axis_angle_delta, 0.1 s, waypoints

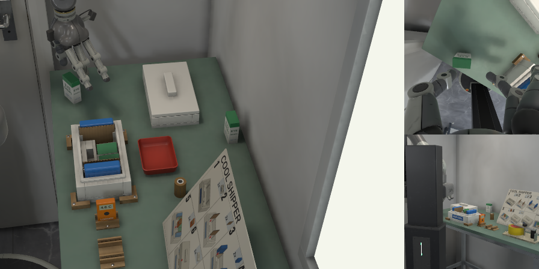R 497 168 146, 0 -3 -100, 2 -100 3, 66, tips 0 -46 176, 30 124 157, 0 44 178, -30 123 158. Base. Camera -331 -1225 1394, 51 51 -69, 74 -67 4

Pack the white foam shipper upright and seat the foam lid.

position: 0.6 1.9 -0.9; rotation: 0.10 -0.09 -0.99 3.4; gripper: 6.8; thumb: 0.0 -0.1 0.0; index: 0.0 0.0 0.0; middle: 0.0 0.0 0.0; ring: 0.0 0.2 -0.2
base: 0.0 0.0 0.0
